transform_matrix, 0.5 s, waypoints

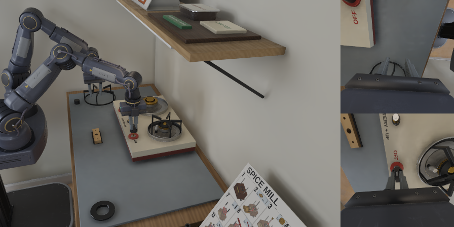R 572 -281 136, 0 0 -100, 100 -1 0, 11. L 451 126 127, 0 1 -100, -100 0 0, 44. Base. Camera 335 -1343 827, 31 81 -50, 94 -34 4
right matrix: 0.007 1.000 -0.001 0.572 1.000 -0.007 0.001 -0.281 0.001 -0.001 -1.000 0.136; gripper: 0.011
left matrix: -0.005 -1.000 0.004 0.451 -1.000 0.005 0.008 0.126 -0.008 -0.004 -1.000 0.127; gripper: 0.044
base: 0.000 0.000 0.000

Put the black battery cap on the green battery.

right matrix: 0.006 1.000 0.001 0.572 1.000 -0.006 0.000 -0.280 0.000 0.001 -1.000 0.136; gripper: 0.000
left matrix: -0.014 -1.000 0.001 0.351 -1.000 0.014 0.003 0.247 -0.003 -0.001 -1.000 0.077
